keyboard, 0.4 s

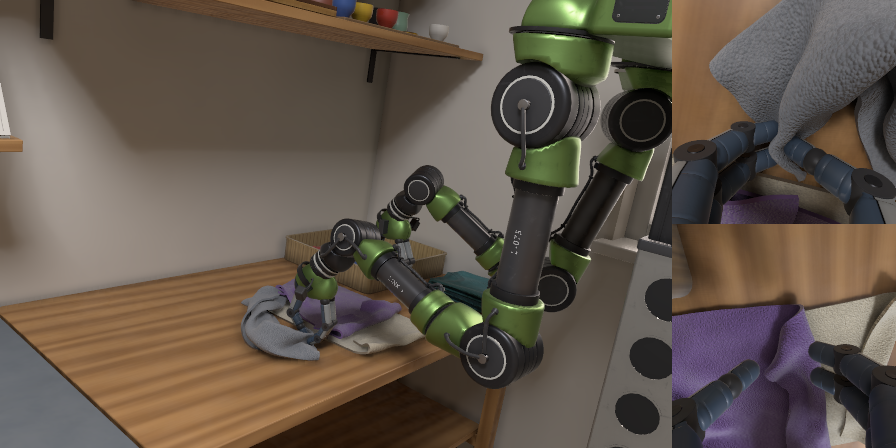R 181 430 1360, 4 100 -3, 72 -5 -69, 39, tips 0 -28 146, 12 28 147, -12 28 147. L 13 515 1145, 0 100 0, -89 0 45, 1, tips 0 8 142, 12 -11 145, -12 -9 145. Base. Camera 533, 3 23 97, 99 -13 0

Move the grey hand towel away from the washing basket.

R> x1 L> a1 r20 s1 x1
